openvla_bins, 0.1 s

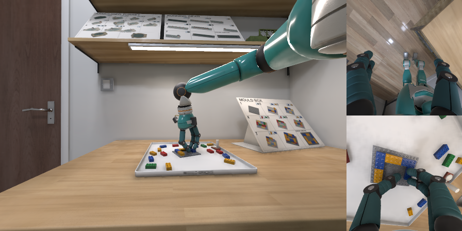R 74 135 493, 16 97 16, 73 -22 65, 11, tips 0 -15 145, 12 13 144, -12 13 144. L -377 -57 59, 0 100 0, 70 0 72, 126, tips 0 75 145, 12 -74 147, -12 -74 147. Base. Head -46 0. Camera 162, 0 -100 0

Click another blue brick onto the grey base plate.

127 118 128 128 128 129 29 128 128 128 128 129 129 128 128 128 128 128 128 128 128 128 255 128 128 128 128 128 128 128 128 128 128 128 128 128 128
